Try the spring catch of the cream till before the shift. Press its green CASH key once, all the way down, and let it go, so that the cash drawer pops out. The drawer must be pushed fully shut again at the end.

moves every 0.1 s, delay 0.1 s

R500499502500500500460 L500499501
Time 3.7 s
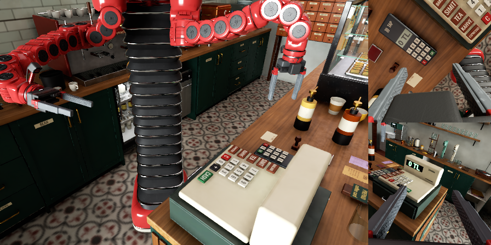C532 R426578397595515473476481405080e361559465 L591592443500600500400500493080e548530466

R510503498501502501460
R525510492504505503460
R539511494504504504460e527508498 Le502500499
R539508498503501504460e529525499 Le502500499
R525505498502503503464e528541502
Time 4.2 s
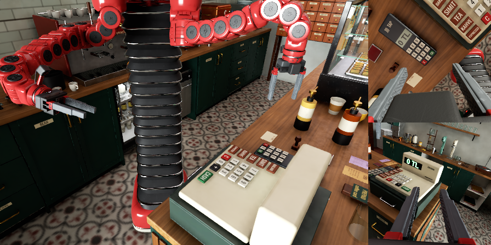C532 R434581395594518471474483405028e365559464 L590592443500600500400500493080e548530466

R510503494501505502500e527545501
R503503492501506501500e528541500
R503505493501506500500e530536497
R505508496502505500500e529530495
R508508497503504500500e527522497
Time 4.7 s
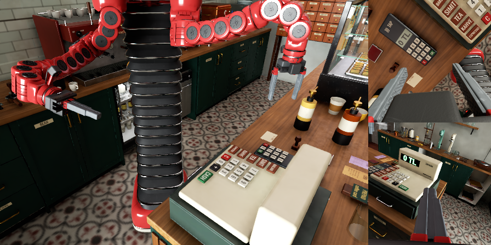C532 R439583393592522467470484406000e376573465 L591592443500600500400500493080e549530466

R509507498503503501500e522514496
R511505499502502501500e520510496
R510504499502502501500e518508496
R510503498501502501500e519508497
R512504498501503501500e522508496
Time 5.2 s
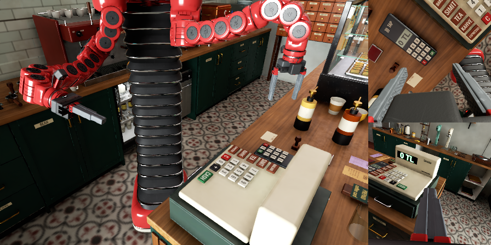C532 R442586391590524464466487407000e385579465 L591592443500600500400500493080e549530466

R525511495503505503500e543512495
R539519492506508505500e565517494
R552526491508511506500e581521495
R559532491510513507500
R561535494510513508500
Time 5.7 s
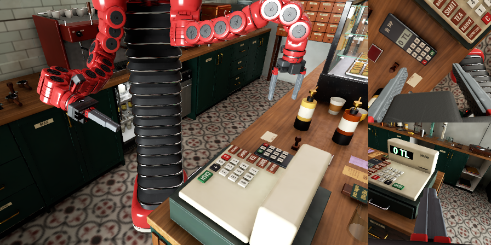C532 R455592388585531458459490409000e404584463 L591592443500600500400500493080e549530466

R562535497510514508500 L499498502
R560535500509514508500e568522512 Le502500499
R559536502509514508500
R558536504508514509500e559520517 L499499501e501501497
R558535506508514509500e557511521 Le501500498
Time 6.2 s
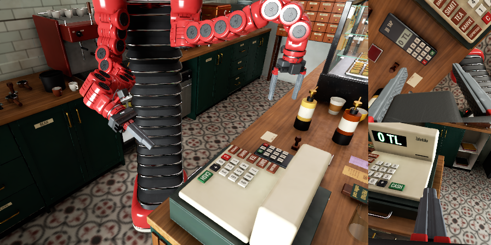C532 R479607387573546449444498417000e434591467 L591592443500600500400500493080e548530466

R557536510508514508500 L499499501
R556539515509514508500
R554539517509515508500
R552538520508514508500
R546534519507513507500
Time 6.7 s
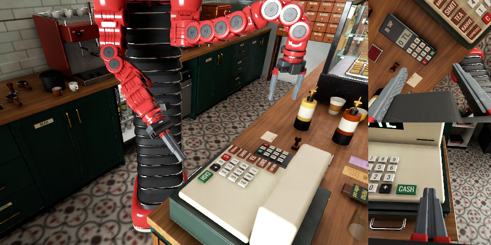C532 R501623391557561445430501429000e455594476 L591592443500600500400500493080e548530466

R538529518506510506500
R525519514504507504500
hold
R504503504500502501500
hold
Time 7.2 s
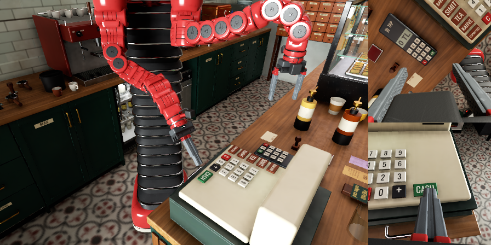C532 R513632397546568443422500437000e466595482 L591593443500600500400500493080e548530466

hold
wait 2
R499498502
R498497502
R498497503
hold
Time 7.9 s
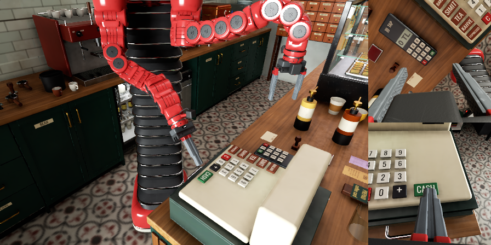C532 R514632397545568443422500438000e466596483 L591593443500600500400500493080e548530466

hold
hold
R506504496
R512510491
R516515488
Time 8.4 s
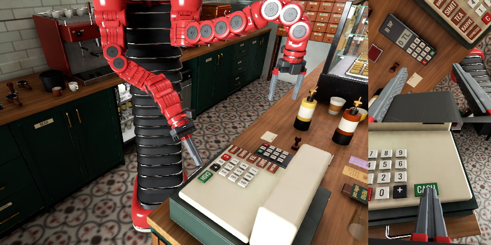C532 R514633397545568443422500438000e466596483 L591592443500600500400500493080e548530466

R514517488
R509517492500500499500
R503516496
R499514499
R499511501
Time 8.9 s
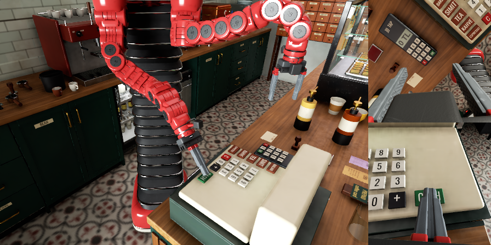C532 R519640393545569443422500438000e465597476 L591593443500600500400500493080e548530466

R499508502
hold
hold
hold
hold
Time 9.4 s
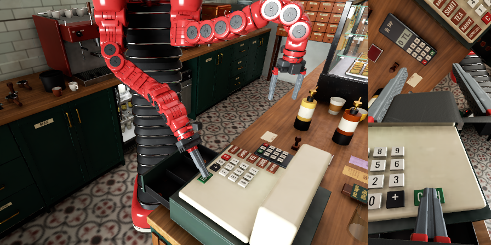C532 R519641393546568442422500438000e464598476 L591593443500600500400500493080e548530466

hold
hold
R495493505501499503500
R489482510501498504500
R477481519500497506500
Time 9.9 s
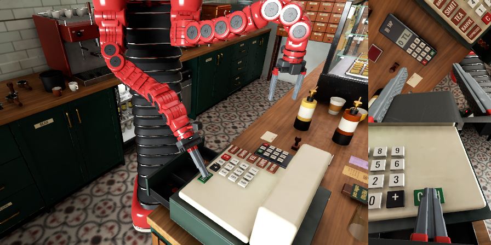C532 R519641393545568443422499437000e464598476 L591593443500600500400500493080e548530466

R464485527499496506500
R452498534499496507500e503503540
R444506539499496508500e499509542
R440511541499496509500e497509541
R438512542498496510500e493513538
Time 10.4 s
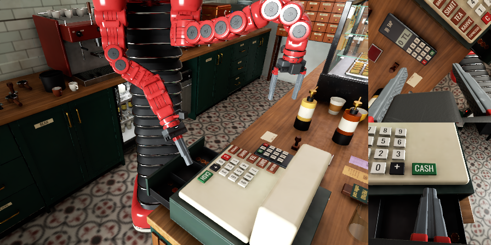C532 R503638404543571444426493433000e466598490 L591592443500600500400500493080e548530466

R438513543499496510500
R439512542499496510500
R442516540499496510500
R447522536499496509500
R460532527499496508500
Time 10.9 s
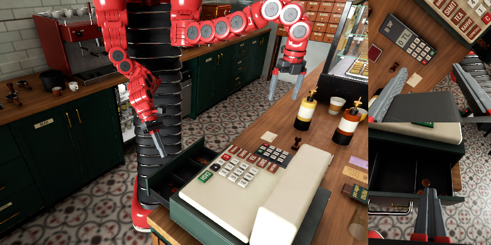C532 R480644421538574445432482429000e461604505 L591592443500600500400500493080e549530466

R475542516499496508500
R491540504499497506500
R505532494499498504500
R515520488
R520508482
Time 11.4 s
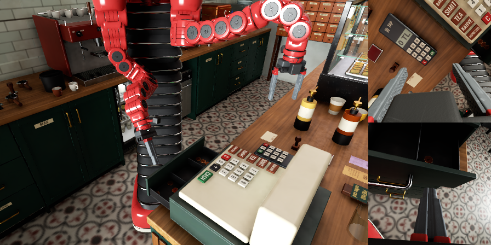C532 R473658424534577446437476426000e456612511 L591592443500600500400500493080e549530466

R527502478499499499500
R531498472498499497500
R537497468497499496500
R539497466497499495500 L499499501
R540498466497499495500
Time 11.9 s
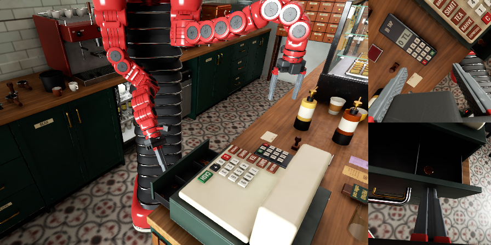C532 R485660414536575445437476426000e459611503 L591592443500600500400500493080e548530466

R540497466497499495500
R534497471497499495500
R527496477
R519496484
R514497489
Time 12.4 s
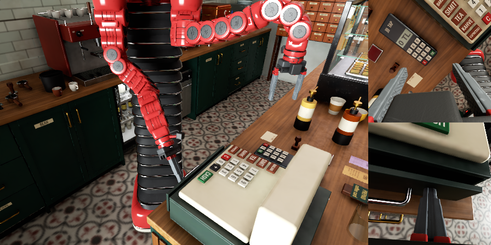C532 R499660402540572443437477426000e460610491 L591593443500600500400500493080e549531466

hold
R504497497
hold
hold
hold
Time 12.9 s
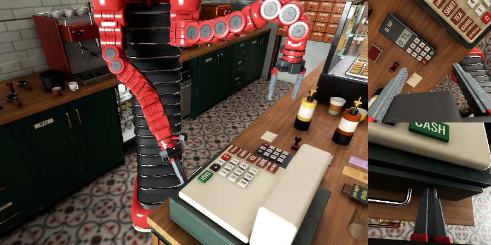C532 R501660400541572443437477426000e459609487 L591592443500600500400500493080e548530466

hold
R492491507499500499540
R480485516500500500540
R467478526501500502540e504498529
R460473531501501503540e503497529
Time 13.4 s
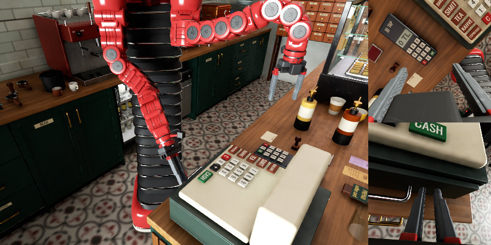C532 R499657402541571443437477426021e460609489 L591593442500600500400500493080e549530466

R457468532501501504540
R458465529501501504538
R464468523501501504500
R472474518502501503500
R482484511
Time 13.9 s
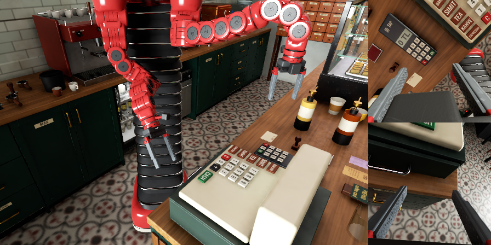C532 R483645413538573443437475426080e460606501 L591592443500600500400500493080e549531466

R490490506
hold
R498498502
hold
hold
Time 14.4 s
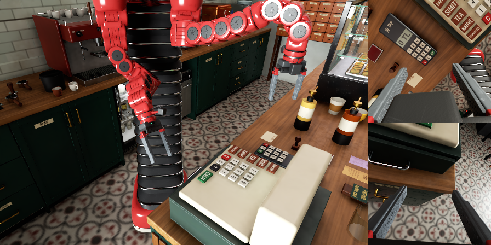C532 R480642415536574444437475426080e460604502 L591593443500600500400500493080e549531466

hold
hold
hold
hold
hold
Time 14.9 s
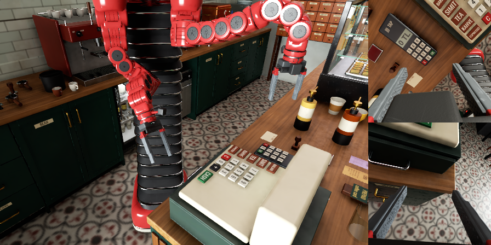C532 R480642415536575444437475426080e460604501 L591593443500600500400500493080e549531466

hold
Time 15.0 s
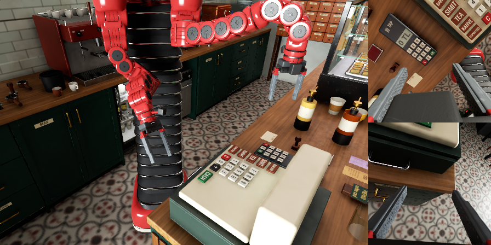C532 R480642415536575444437475426080e460604501 L591593443500600500400500493080e549531466

hold
hold
hold
hold
hold
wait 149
done
